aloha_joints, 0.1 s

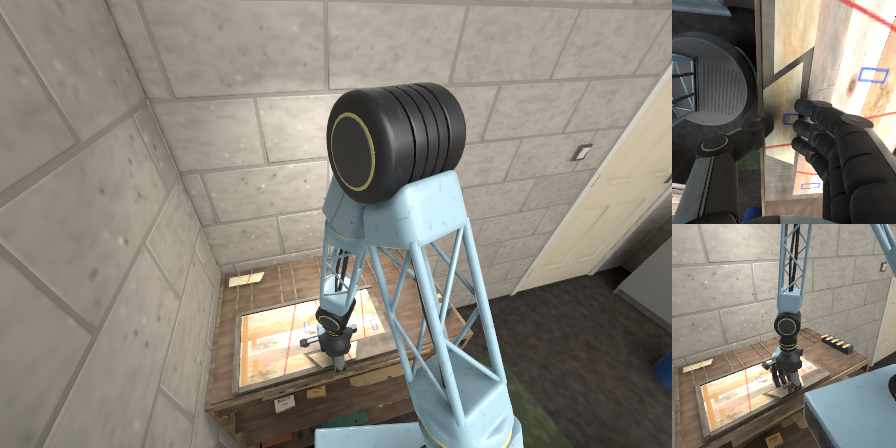R joints -27 27 2 144 -34 4 50, 415 183 59, 9 1 -100, 97 21 9, 25, tips 0 -26 176, 30 22 178, 0 22 178, -30 23 178. Torso joints 571. Base. Camera 27 199 885, 79 -4 -61, -5 -100 0
[-0.470, 0.476, 0.028, 2.521, -0.599, 0.075, 0.880, 0.16, 0.000, -0.026, 0.176, 0.030, 0.022, 0.178, 0.000, 0.022, 0.178, -0.030, 0.023, 0.178, 0.571, 0.000, 0.000, 0.000]

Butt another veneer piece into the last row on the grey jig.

[-0.475, 0.481, 0.029, 2.516, -0.594, 0.078, 0.884, 0.07, 0.000, -0.022, 0.175, 0.030, 0.020, 0.178, 0.000, 0.021, 0.177, -0.030, 0.021, 0.177, 0.571, 0.000, 0.000, 0.000]
